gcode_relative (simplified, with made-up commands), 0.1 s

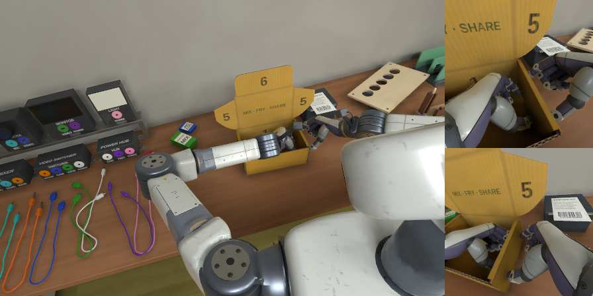R 581 -17 46, -8 71 -70, 99 11 1, 53, tips 10 1 124, 14 95 125, 6 44 74, -10 41 66, -21 39 60. L 581 15 16, 7 -59 -81, -99 -13 0, 35, tips 18 -11 124, 17 -78 125, 6 -43 74, -10 -41 66, -22 -39 59. Base. Camera -57 184 736, 68 9 -73, -1 -99 -14

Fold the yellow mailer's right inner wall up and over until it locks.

T1 G91 G1 X0.4 Y-4.9 Z15.2 A-2.1 B-0.4 C0.6 S58.8
T1 M100 (thumb) 1.5 -0.9 0.0
T2 G91 G1 X0.2 Y0.7 Z-0.2 A0.0 B0.1 C-0.1 S33.0
T2 M100 (thumb) -1.1 0.1 0.0
